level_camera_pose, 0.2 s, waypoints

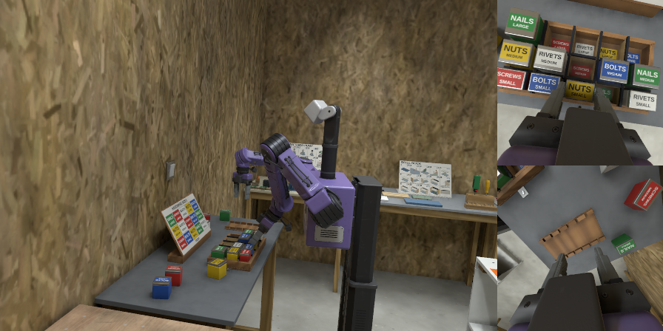R -10 509 2140, 0 100 -1, -85 1 53, 55. L 57 609 1751, -52 85 9, 22 4 97, 56. Base. Camera 682, 1 16 99, 100 -5 0
R497627785500600499415501553055 L514652688448585509522504597056 B500500500

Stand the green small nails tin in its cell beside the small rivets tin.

R489636797500600500446500584055 L514647688448585509522504597056
